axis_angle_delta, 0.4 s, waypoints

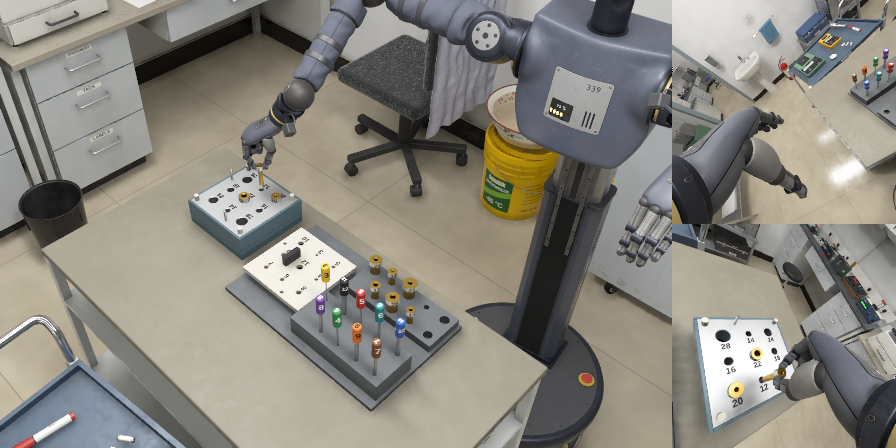R 401 -645 1007, 0 0 -100, 60 -80 0, 4, tips 15 34 124, 16 60 125, 7 45 63, -10 43 56, -22 42 51. L 458 255 1341, 0 0 -100, -98 19 0, 96, tips 15 12 123, 21 -106 124, 4 -106 125, -13 -107 122, -28 -104 102. Base. Camera 1413 362 2143, -58 -44 -69, -60 80 0

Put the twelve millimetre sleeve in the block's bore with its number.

right position: 0.0 -0.2 -1.2; rotation: -0.99 -0.16 0.06 0.3; gripper: 0.0; thumb: 0.1 1.5 -0.5; index: 0.2 -1.3 -0.5; middle: 0.0 0.0 0.0; ring: 0.0 -0.1 0.0; little: 0.1 -0.1 0.0
left position: 0.0 0.1 0.0
base: 0.0 0.0 0.0
